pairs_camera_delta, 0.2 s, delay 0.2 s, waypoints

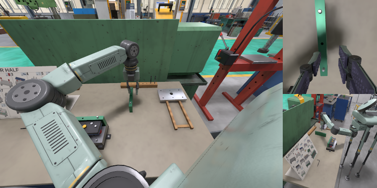R -52 -22 595, 1 74 67, 100 -1 0, 34. Base. Camera 503, 0 -74 -67

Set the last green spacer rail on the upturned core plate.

position x=-18 y=+4 z=+19 rotation rx=+0.5 ry=-1.8 rz=-1.0 | base forward=+0 left=+0 turn_left=+0.0
